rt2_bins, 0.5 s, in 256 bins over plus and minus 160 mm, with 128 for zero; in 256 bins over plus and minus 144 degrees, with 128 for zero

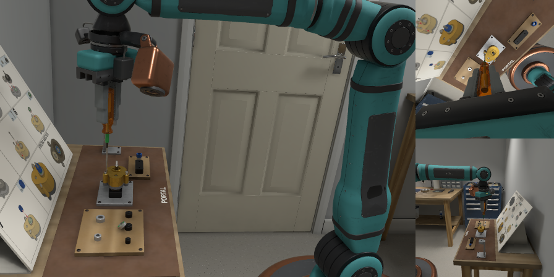R 688 19 177, 0 0 -100, -67 -74 -1, 19. Camera 691 760 433, -24 -90 -36, -97 22 11

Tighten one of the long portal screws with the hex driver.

0 127 127 128 128 128 145 254
